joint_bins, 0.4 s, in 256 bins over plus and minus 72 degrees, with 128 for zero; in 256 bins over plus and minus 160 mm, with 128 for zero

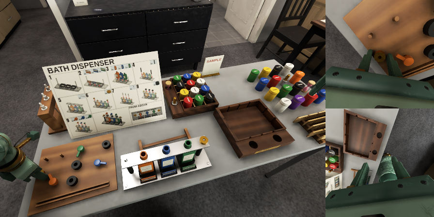R joints 132 78 -114 109 -121 119 -145, 415 -423 310, 1 1 -100, -71 -71 -1, 59. L joints 81 85 -114 114 85 -62 24, 316 440 22, 1 0 -100, -49 -87 0, 37. Torso joints 311. Base. Head 0 51. Camera 153 0 591, 63 0 -78, 0 -100 0

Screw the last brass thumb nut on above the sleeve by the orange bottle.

128 128 128 128 128 128 128 137 128 128 128 128 128 128 128 36 128 128 128 128 128 128
